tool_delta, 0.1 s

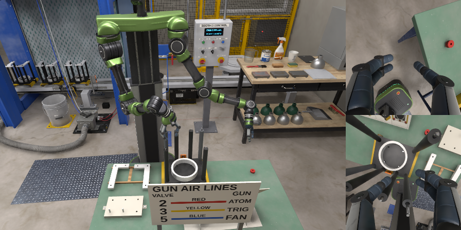R -26 893 1092, 8 98 -16, -91 1 -42, 51, tips 0 -35 146, 12 33 146, -12 34 146. L 545 1116 1328, 16 94 -29, -42 -20 -88, 43, tips 0 31 145, 12 -30 146, -12 -30 146. Base. Camera 1221, -1 56 83, 100 2 0

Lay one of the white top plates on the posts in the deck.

R504551540502515511501t500500500i500500500m500500500 L500500500500500500501t500500500i500500500m500500500 B500500500
